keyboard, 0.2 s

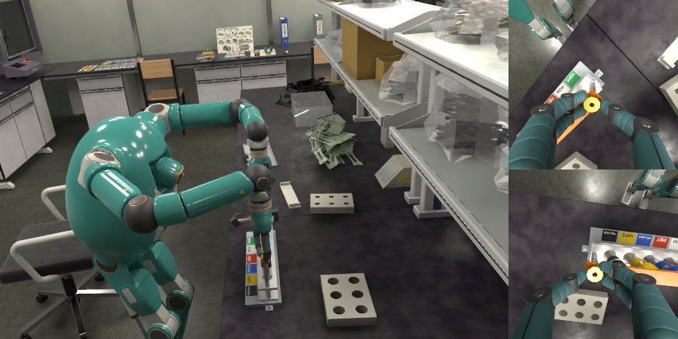R -32 729 1025, 0 100 0, -18 0 98, 18, tips 0 -18 145, 12 16 147, -12 18 147. L -32 730 1382, 0 100 0, 76 0 64, 18, tips 0 18 146, 12 -17 148, -12 -17 148. Base. Camera 1702, -3 42 91, 100 8 0

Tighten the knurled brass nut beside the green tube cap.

R> a1 e24 x17 thumb 0 7 -2 index 0 -2 -1 middle 0 -5 -2 L> s1 e23 x16 thumb 0 -5 -3 index 0 3 -3 middle 0 4 -3
